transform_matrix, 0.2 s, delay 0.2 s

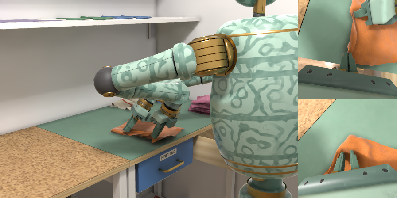R 578 160 818, 28 51 -82, 87 -49 -1, 16. L 406 146 840, 49 9 -87, 18 -98 0, 2. Base. Camera -603 995 1312, 75 -61 -24, -63 -78 0
right matrix: 0.399 0.874 0.276 0.578 0.712 -0.485 0.508 0.160 0.578 -0.007 -0.816 0.818; gripper: 0.016
left matrix: 0.853 0.176 0.491 0.406 0.151 -0.984 0.090 0.146 0.500 -0.003 -0.866 0.840; gripper: 0.002
base: 0.000 0.000 0.000

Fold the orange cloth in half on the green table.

right matrix: 0.398 0.873 0.281 0.579 0.716 -0.488 0.500 0.160 0.574 0.002 -0.819 0.813
left matrix: 0.856 0.175 0.487 0.408 0.151 -0.985 0.089 0.145 0.495 -0.003 -0.869 0.839; gripper: 0.000
